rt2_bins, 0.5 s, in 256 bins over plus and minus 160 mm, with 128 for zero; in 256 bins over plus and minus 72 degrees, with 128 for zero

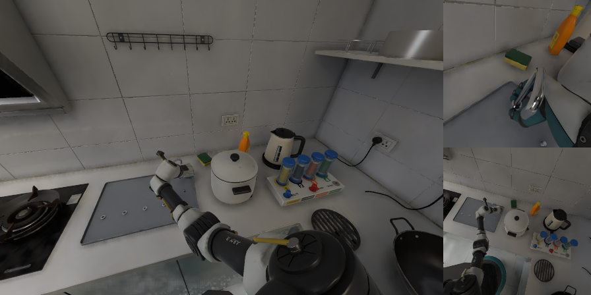R 645 -359 838, 41 -2 -91, -3 -100 0, 14, tips 15 31 124, 24 58 125, 7 63 125, -10 41 58, -21 39 53. Base. Head -45 34. Camera 73 -66 1466, 56 -59 -58, -71 -71 2

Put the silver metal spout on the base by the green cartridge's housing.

0 128 128 189 128 128 128 255 129 129 128 128 128 128 128 128 128 128 128 128 128 129 127 128 128 128 128 128
